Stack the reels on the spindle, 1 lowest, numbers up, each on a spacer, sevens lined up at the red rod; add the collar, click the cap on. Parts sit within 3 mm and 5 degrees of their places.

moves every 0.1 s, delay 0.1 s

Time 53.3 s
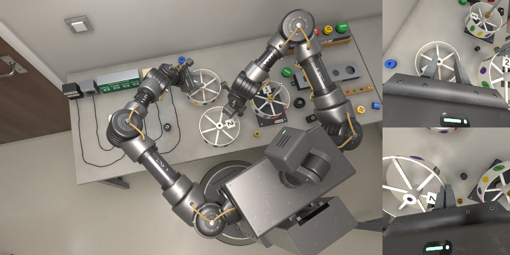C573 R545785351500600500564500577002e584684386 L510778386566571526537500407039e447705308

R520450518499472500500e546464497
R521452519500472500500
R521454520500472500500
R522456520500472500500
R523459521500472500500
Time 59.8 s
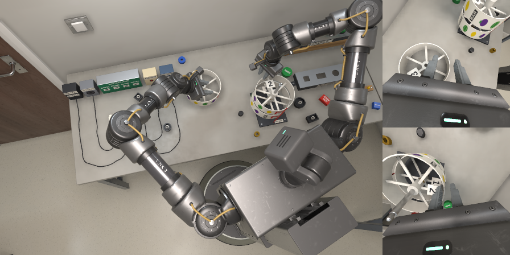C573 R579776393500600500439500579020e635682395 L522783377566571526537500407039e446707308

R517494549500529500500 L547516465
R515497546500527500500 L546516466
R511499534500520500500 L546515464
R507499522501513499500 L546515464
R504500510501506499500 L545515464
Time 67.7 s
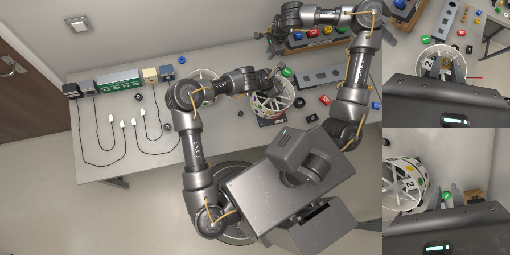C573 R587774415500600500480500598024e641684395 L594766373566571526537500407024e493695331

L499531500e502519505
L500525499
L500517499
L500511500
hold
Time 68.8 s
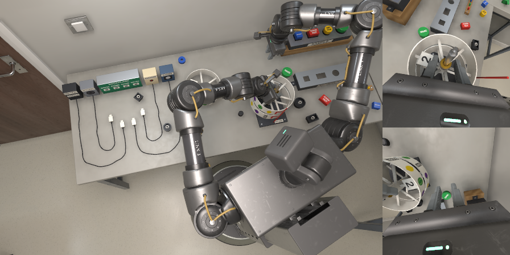C573 R587774415500600500480500598024e641684395 L594779374566571526536500407039e494705334

R492502495500502500500 L492494497
R482505491500505500500 L483489493
R467509484500508500500 L469483486
R456511478500510500500 L458481479
R450512474500511500500 L451484473
R448513474500512500500 L450488470e452485476
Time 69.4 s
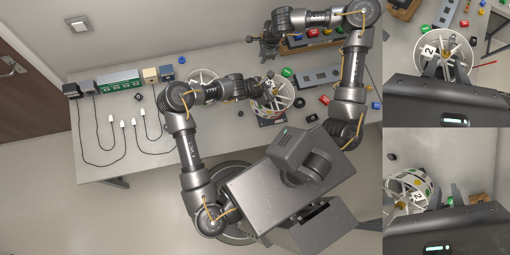C573 R576777410500600500489500599024e632685396 L584773369566571526537500407039e484700330

R449514474500512500500 L450493468e452487473
R449514474500512501500 L450495468
R450513474500512501500 L450496467
R449513475500512500500e450509493 L451496467
R449514475500512500500e448510490 L450496467
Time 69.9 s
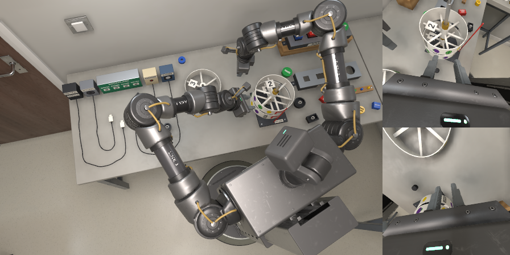C573 R551783397500600500509500600024e608690397 L560769354566571526537500407039e460695316

R450514474500512500500 L451497467
R450513474500512501500 L451496468e458496452
R450513475500512501500 L452497468e461497448
R450513475500512500500 L453496469
R450513475500512500500 L457497471
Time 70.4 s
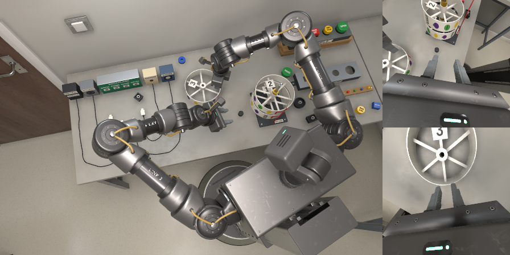C573 R527790385500600500529500596024e583696391 L536767339566571526537500407039e438693294

R452513475500511500500 L467497479
R456512478501510501500 L479498486
R468509484501508501500 L491500494
R480506490500506501500 L498500498
R491503496
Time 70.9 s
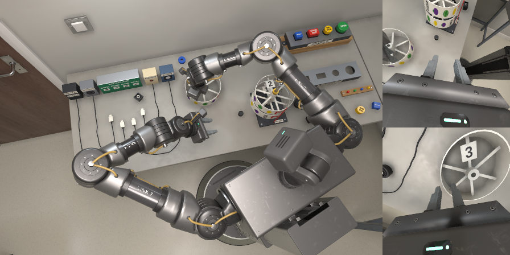C573 R505796374500600500546500589024e562704379 L521766329566571526537500407039e428695276

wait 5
R500500500
hold
hold
R500509500
R501518500
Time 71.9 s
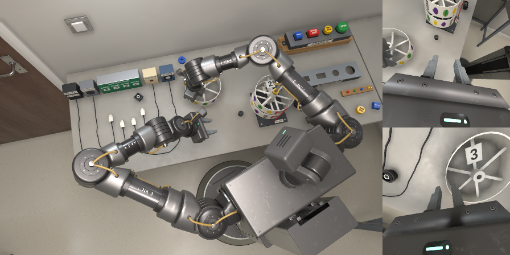C573 R502797373500600500548501588024e560705377 L521766329566571526537500407039e428695276

R501524500
R500524500
R500519500
R500513500
R501505500501500500500
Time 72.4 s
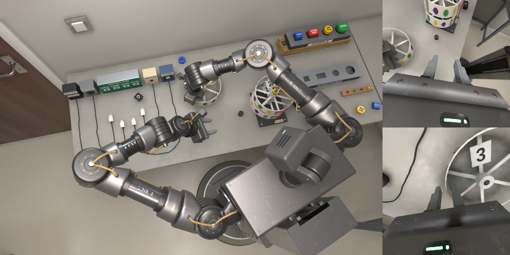C573 R502806373500600499548501588024e559712377 L521766329566571526537500407039e428695276

R501502500
hold
R500500500
R500500500500500500476
hold
hold
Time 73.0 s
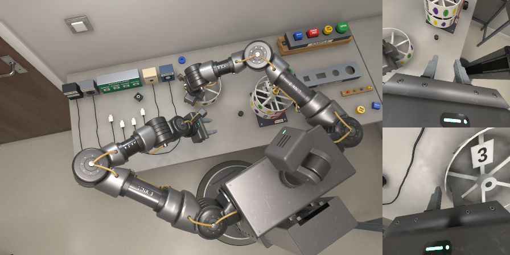C573 R502808373500600500548500588024e558713377 L521766329566571526536500407039e428695276

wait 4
R500499500
hold
hold
hold
R500490500
R501479500
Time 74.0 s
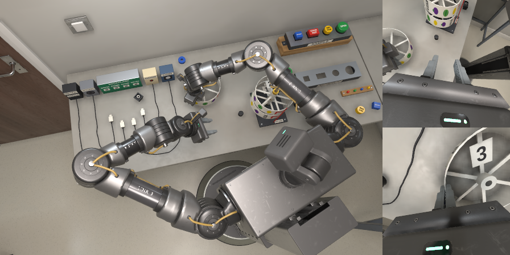C573 R502808373500600500548500588001e559713377 L521766329566571526536500407039e428695276

R507464500500502500500
R514454499500505500500e517464508
R523448499500509500500e524459511
R529450498500512499500e528457510
R535452498500515499500e533459511
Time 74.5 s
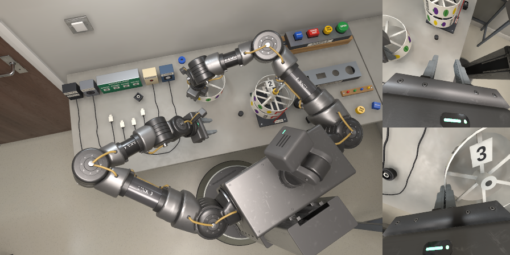C573 R507791373499600500553500585001e565700380 L521766329566571526536500407039e428695276

R537453498500515499500e536457508
R538454498500516500500e538457505
R537455498500515500500e538461503
R537455497500515499500e539461500
R538454498500515499500e540460496
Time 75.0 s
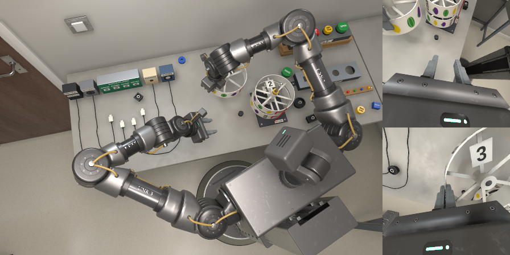C573 R524769372499600500573500569001e582681384 L521766329566571526536500407039e428695276

R539455498500516499500e542463495
R540457498500517499500e544464492 L500500500
R544462497499517499500e547467491
R548467497499518499500e551474493
R553478497500519499500e554485498
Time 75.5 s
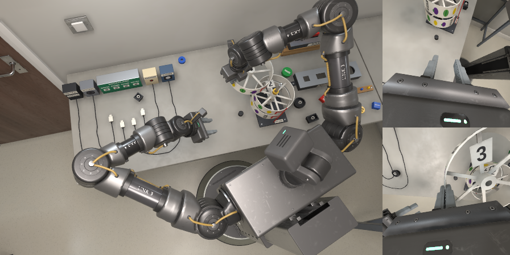C573 R543748371499600500588500547001e603663381 L521766329566571526536500407039e428695276

R555488497500519499500e554495502
R554501498500518499500e550502505
R550508498500517499500e546507506
R537512498500512499500e533508506
R523509498500507499500e520507504
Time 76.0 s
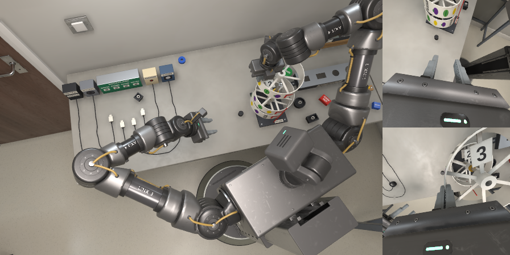C573 R568744369500600500598500518001e628661382 L521766329566571526536500407039e428695276

R510505499499503499500e509503502
R503502499
hold
hold
hold
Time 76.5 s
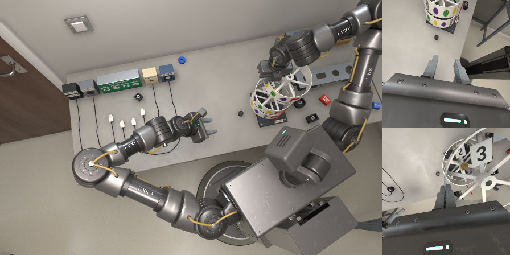C573 R574746369500600500599500512001e634663383 L521766329566571526537500407039e428695276

hold
hold
R496504503501502499500
R492509505501503499500
R491512505500503500500
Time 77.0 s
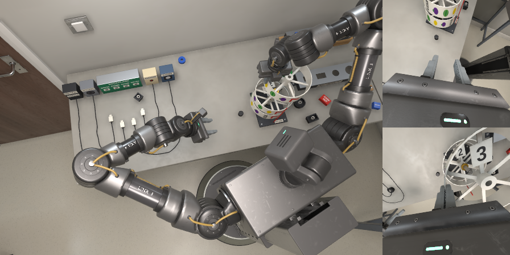C573 R573747369500600500599500510001e633663383 L521766329566571526536500407039e428695276

R494511504500502500500
R498510502
R500510500
R500511499
R500511500
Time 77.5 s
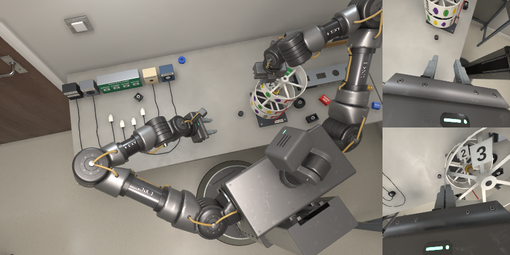C573 R571753371500600500600500508001e629666386 L521766329566571526536500407039e428695276

R500510500
R500508500
R500505500
hold
hold
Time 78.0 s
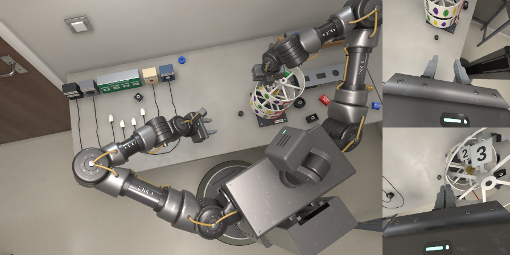C573 R571757371500600500600500508001e628669388 L521766329566571526536500407039e428695276

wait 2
R501506499
R501514499
R500522500
R500524500
R500522500e493512508
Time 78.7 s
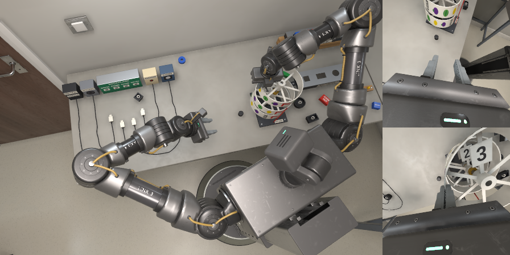C573 R571763371500600500600500508001e626672390 L521766329566571526537500407039e428695276

R501518500e494510506
R501512500e496506504
R501508499e497505503
Re499502501
R500501500500500500519
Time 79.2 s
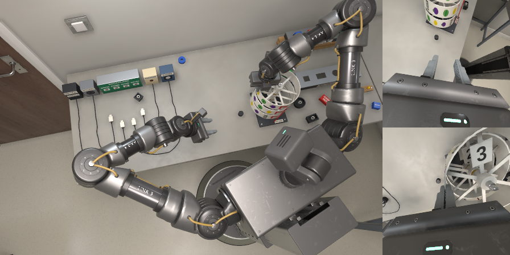C573 R571770371500600500600500508001e623677393 L521766329566571526537500407039e428695276

hold
hold
hold
hold
hold
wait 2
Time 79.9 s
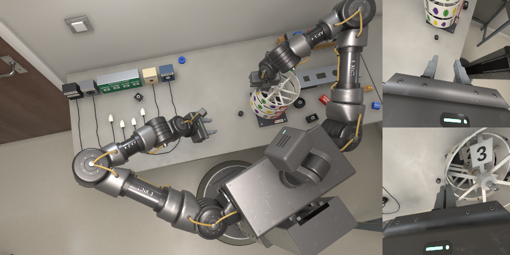C573 R571770371500600500600500508010e623677393 L521766329566571526536500407039e428695276

hold
hold
R500490500
R498480501
R490471507502498500500
R480470515505496500500e491478488
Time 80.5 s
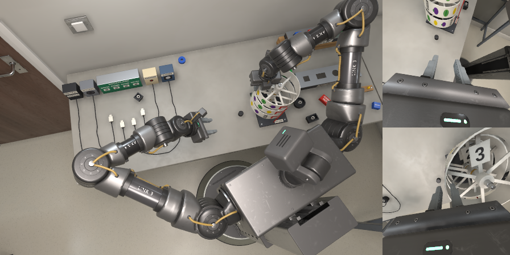C573 R571767371500600500600500508020e624675392 L521766329566571526536500407039e428695276

R466476526508494501500e477481488
R456486534510492502533e467488491
R451499538512490502500e460499495
R450507539512490502500e458506497
R451515538513490503500e459512499
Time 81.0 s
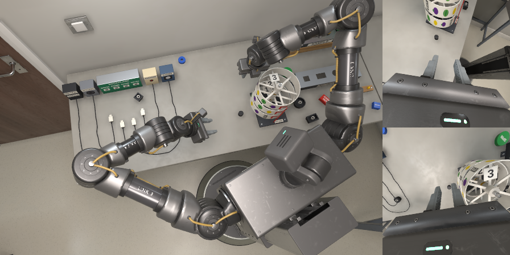C573 R555757383498599513598500519033e613668387 L521766329566571526537500407039e428694276

R452520537513490504500e462517501
R454526535513489505500e465521503
R455530534512490505500
R456532533512490505500
R456534533512490505500
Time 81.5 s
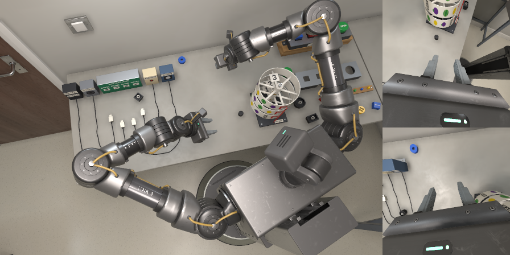C573 R532767401489594531594500535053e595676388 L521766329566571526537500407039e428694276

R457533532511490506500
R457534532511490506500
R458533531511490507500e477534501
R456534531511490507500e478537500
R456533531511490507500e483546503
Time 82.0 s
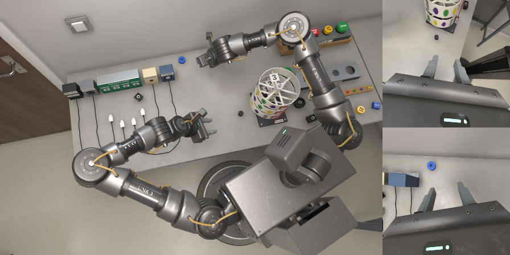C573 R511783416475586544587500550053e582692389 L521766329566571526537500407039e428694276

R457533530510490507500
R459532529510490508500e488551502
R462530527509491508500e489549499
R471523520507493506500
R481515514505496504500
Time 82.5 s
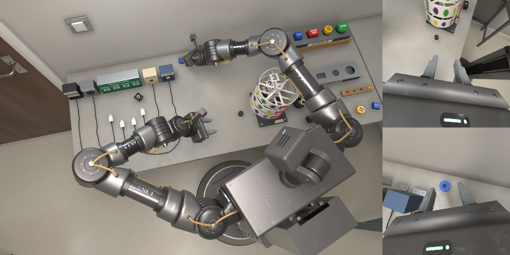C573 R491798431458575552578500563053e574715389 L521766329566571526537500407039e428695276

R490507506503498503500
hold
hold
hold
hold
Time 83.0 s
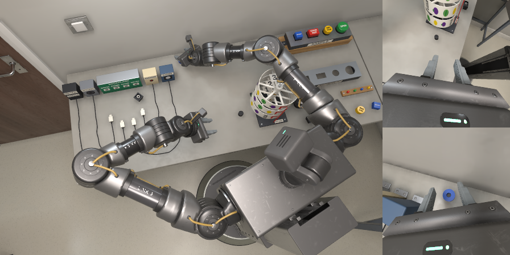C573 R485802434453571553575500566053e571721388 L521766329566571526536500407039e428695276

hold
hold
R501509500
R501518500
R501526499e500525499
R500524499e501525499
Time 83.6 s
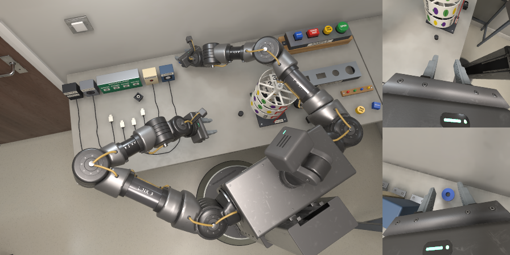C573 R486805434453571553575500566053e571724387 L521766329566571526537500407039e428695276

R501520499
R500512499
R500506499
hold
hold
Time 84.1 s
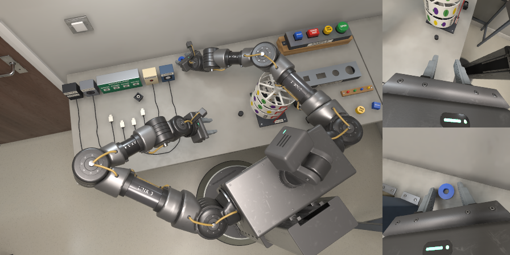C573 R486813434453571553575500566053e571732387 L521766329566571526537500407039e428695276

R500499500500500500460
R500499500500500500460
R500499500500500500460
R500500500500500500460
hold
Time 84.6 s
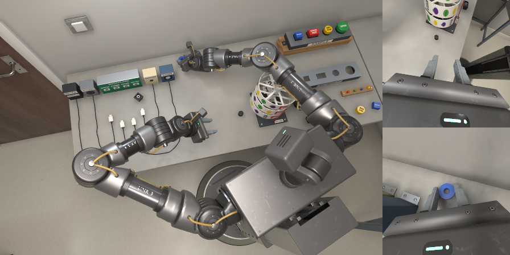C573 R486813434453571553575500566037e571732387 L521766329566571526536500407039e428695276

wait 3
R501490500 L506505504
R502478499499499500500 L513511510
R509464496499495500500 L523520518e516511538
R519458491500491500500 L531527525e523516549
R531457486500487500500 L536532528
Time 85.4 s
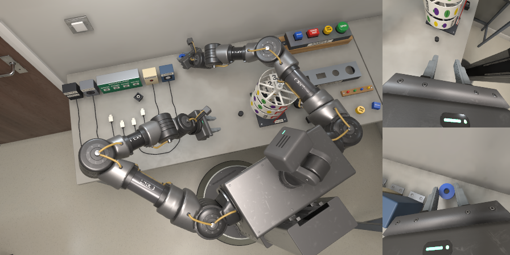C573 R488804433452571551573500569037e574726389 L527772334566571525536500407039e431697284

R540461481500484500500 L538532529
R545465478499481500500 L537532528
R546468476499480500500 L536532528
R546469477499479500500e563470510 L536532528e534527539
R546470476500479500500 L536532529
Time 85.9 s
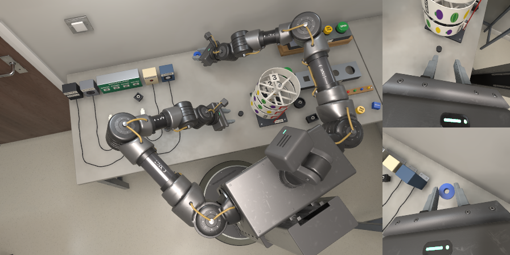C573 R507786423439571536551500586037e601707400 L545787347566571525536499407039e444710307

R546470477500480500500e565483503 L534530527
R548470476500480500500e568491500 L531528524
R548469476499479500500e567490495 L524521518
R547469476499479500500e562490491 L515513512
R547469476500479499500e558488487 L507505506
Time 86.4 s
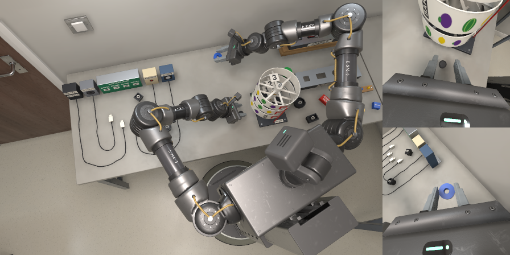C573 R530772412430570514520500598037e632698401 L560800359566571525536499407039e460722321

R547469475500480499500e555489484
R549472475500480500500e553491481
R551473475499479500500
R552477475499479500500 L500500500
R553480474499478499500e546509480
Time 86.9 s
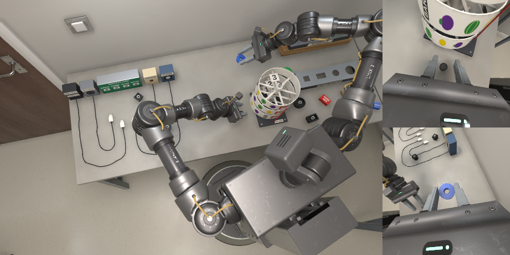C573 R553758401430570491486500599037e659694393 L561801360566571526536500407039e462723322

R555484474500479499500
R556487474500479500500
R557491473500479500500
R557496473499478499500
R555499474499479499500
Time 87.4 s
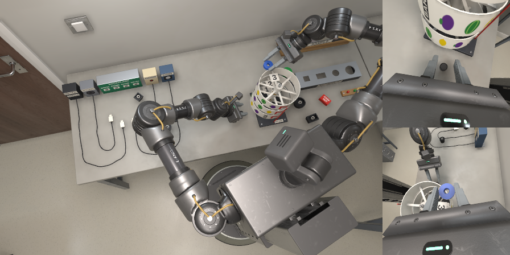C573 R580751388437571468454499589037e681699382 L561801360566571526536500407039e462723322

R550501477499482499500
R539502482499486500500
R526501488500490499500
R513501494
R505500497500498499500
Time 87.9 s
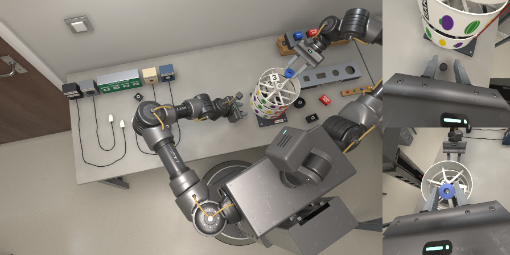C573 R599751379447571454434500575037e690704375 L561801360566571526536500407039e462723322

R500500499
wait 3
R500500500
hold
hold
R494502494
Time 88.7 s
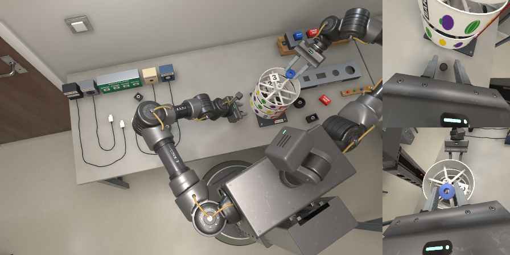C573 R599752379447571453434500575037e690704375 L561801360566571526536500407039e462723322

R487505488
R481507483
R480508483500500501500
R486509487
R492510492
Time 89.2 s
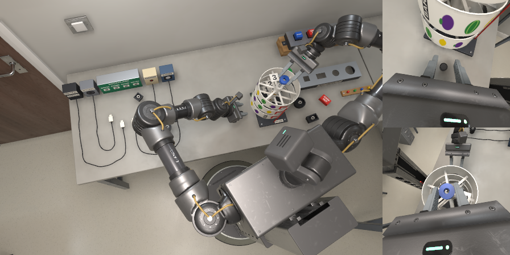C573 R592755373447571453434500575037e689704376 L561801360566571526536500407039e462723322

R498511497
R499512499
R500511500
R500509500
R500506500
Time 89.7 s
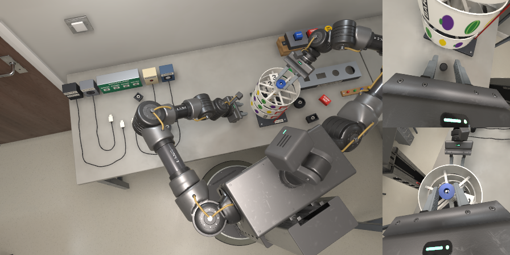C573 R591760372447571453434500575037e688706377 L561801360566571526536500407039e462723322

hold
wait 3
R500502500
R500505500
R500506500
R500505500
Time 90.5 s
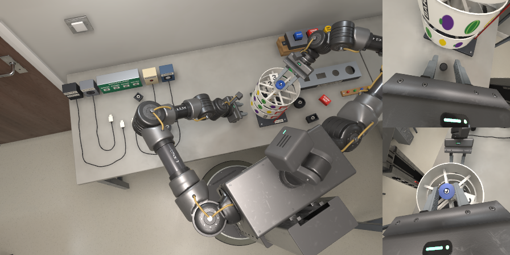C573 R591762372447571453434500575037e688706378 L561801360566571526536500407039e462723322

hold
R500501500500500500515
hold
hold
hold
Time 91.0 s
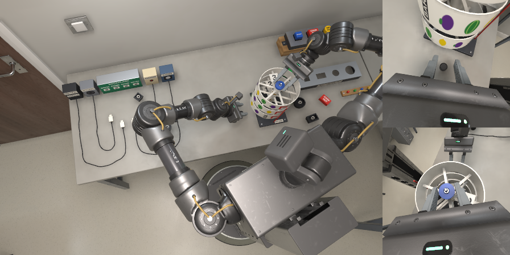C573 R591763372447571453434500575048e688707378 L561801360566571526536500407039e462723322

hold
hold
hold
L500509500
L500518500
L500525499
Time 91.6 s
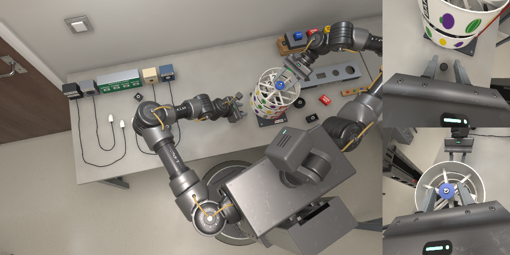C573 R591763372447571453434500575052e688707378 L561803360566571526536500407039e462724322

L499524499
L499519499
L500512500
L500506500
hold
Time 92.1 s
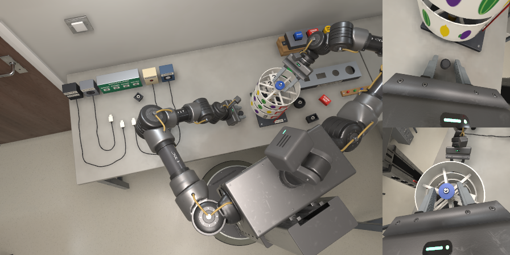C573 R591763372447571453434500575052e688707378 L561812360566571526536500407039e463732322

hold
L499500500500500500461
hold
hold
hold
hold
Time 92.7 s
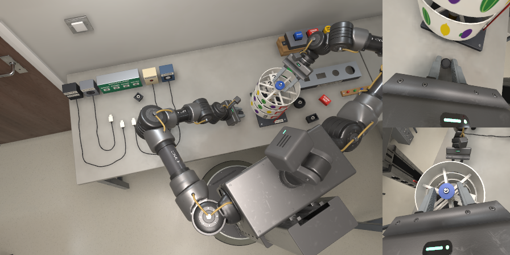C573 R591763372447571453434500575052e688707378 L560813360566571526536500407023e463733322

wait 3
R506494505 L501489499
R513488513 L501476499
R519480528 L500458500e497465501
R520476539 L501447500
R515477549 L501439500
